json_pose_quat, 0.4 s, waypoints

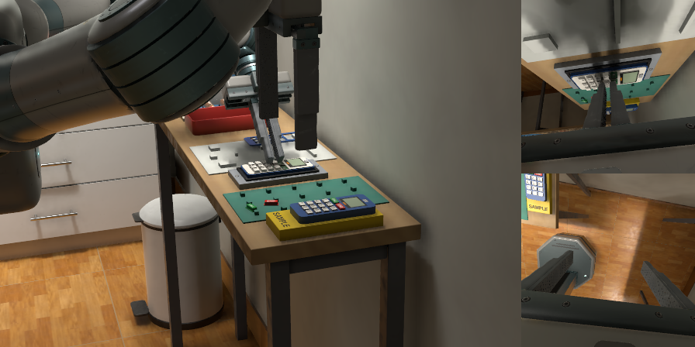R 417 -362 255, 0 0 -100, 0 -100 0, 128. L 559 134 41, -1 -71 -71, 100 -2 0, 8. Camera 92 -1325 555, 27 90 -34, 95 -30 -3
{"right": {"position": [0.417, -0.362, 0.255], "rotation": [0.001, -1.000, 0.000, 0.001], "gripper": 0.128}, "left": {"position": [0.559, 0.134, 0.041], "rotation": [0.269, 0.658, 0.648, -0.274], "gripper": 0.008}}

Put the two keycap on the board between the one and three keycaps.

{"right": {"rotation": [0.001, -1.000, 0.001, 0.001]}, "left": {"position": [0.559, 0.134, 0.042], "gripper": 0.016}}
